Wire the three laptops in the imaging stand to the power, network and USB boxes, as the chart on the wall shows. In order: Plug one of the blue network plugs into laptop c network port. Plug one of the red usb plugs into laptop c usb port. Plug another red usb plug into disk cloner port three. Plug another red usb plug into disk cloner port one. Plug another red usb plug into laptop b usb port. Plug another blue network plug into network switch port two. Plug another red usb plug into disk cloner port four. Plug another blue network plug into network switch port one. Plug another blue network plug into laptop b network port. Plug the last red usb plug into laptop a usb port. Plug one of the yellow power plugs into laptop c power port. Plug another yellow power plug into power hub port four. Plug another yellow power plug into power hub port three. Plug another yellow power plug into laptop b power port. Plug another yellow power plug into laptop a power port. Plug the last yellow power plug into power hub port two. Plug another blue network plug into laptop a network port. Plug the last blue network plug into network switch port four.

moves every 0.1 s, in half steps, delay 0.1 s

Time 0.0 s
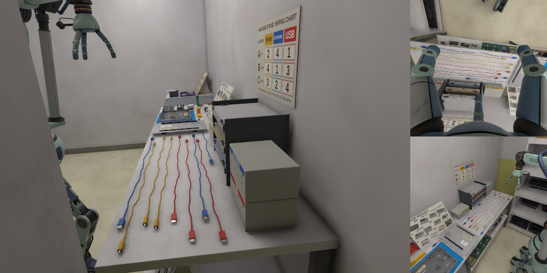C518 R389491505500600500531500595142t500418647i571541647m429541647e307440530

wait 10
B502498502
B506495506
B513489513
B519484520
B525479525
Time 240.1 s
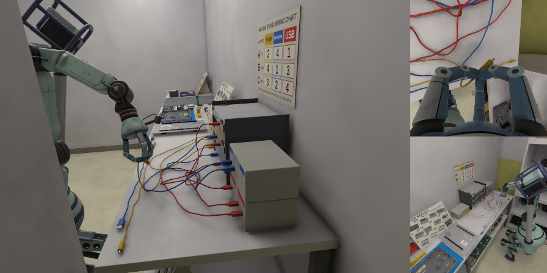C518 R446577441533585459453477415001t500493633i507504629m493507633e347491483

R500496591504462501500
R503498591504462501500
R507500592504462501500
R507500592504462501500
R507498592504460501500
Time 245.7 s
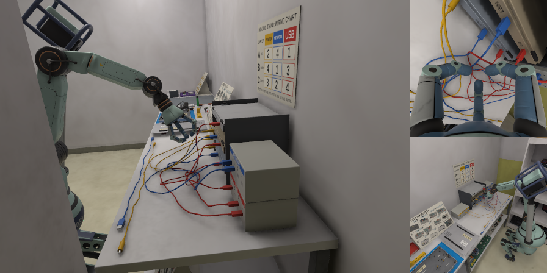C518 R480577485552584486519473405027t500478633i518510632m482510633e367495482

R466516402499532504500
R467516405499532504500
R467518405499532502500
R467516405499534502500
R468518404499534502500
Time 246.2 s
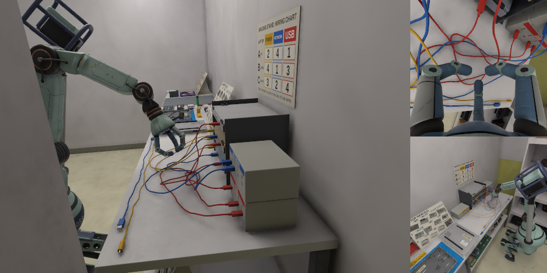C518 R470582459544585473491474404027t500478633i518511632m482510633e363493481

R468518404499534502500
R466518402499534502500
R467516405499534502500
R467516405497536500500
R468516404498536499500
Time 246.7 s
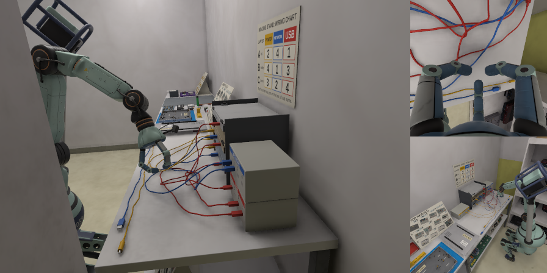C518 R461586432533586461461474411027t500478633i518511632m482510633e365494480

R468518404498534499500
R468518404498534499500
R468518404497534497500
R468516404497534497500
R467516405497532497500
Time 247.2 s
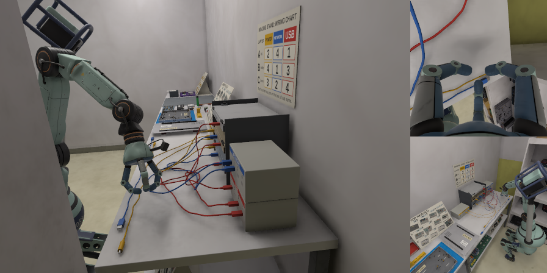C518 R451591406520585452435475428027t500478633i518511632m482510633e371496476

R470518411497530497500
R474520419498528499500
R478524430498524499500
R482532446499516502500
R486538463500512503500
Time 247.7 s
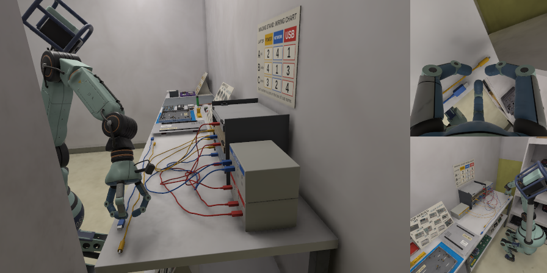C518 R444597384509585448419476447027t500478633i518511632m482510633e379500467

R494536479502506504500
R499530492503502505500
R500518497
hold
hold
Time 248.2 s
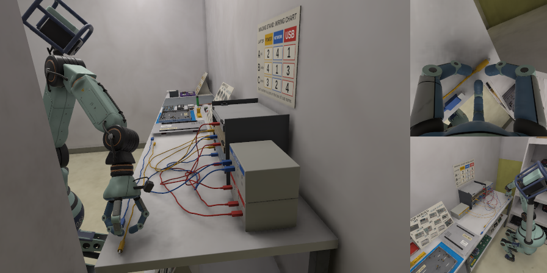C518 R442604380504586449417474450027t500478633i518511632m482510633e385504461

hold
R500502500t500506500i496498500m505498500
R498506499
R497510497t500505500i496498500m505497500
R495510496t500501499i498499499m502498499
R498510496500498500500t500503498i495497497m505497497
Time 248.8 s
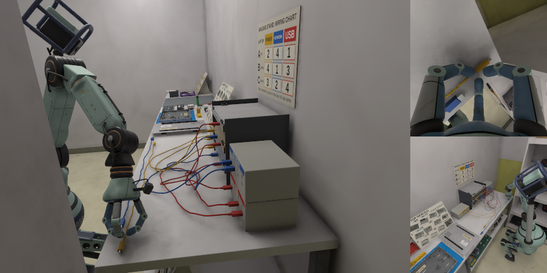C518 R442606380504586449417474450017t500484633i514509632m486508633e385504461

R498510496t500500499i498499499m502499499
R498512499t500502499i496497498m505497498
R498512499t500498501i502501501m498501501
R500512500t500500502i501501502
R500512500t500500501i502501502m497502502
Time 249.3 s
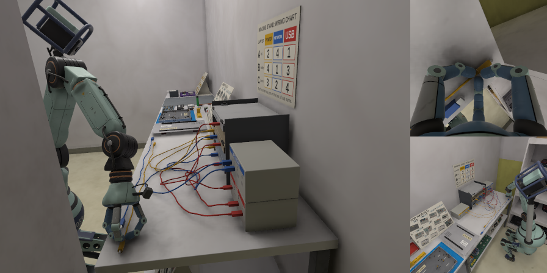C518 R441609379504586449418474449012t500485632i512507631m489506631e386505460

R500508500
hold
R500506500
Ri500501502
hold
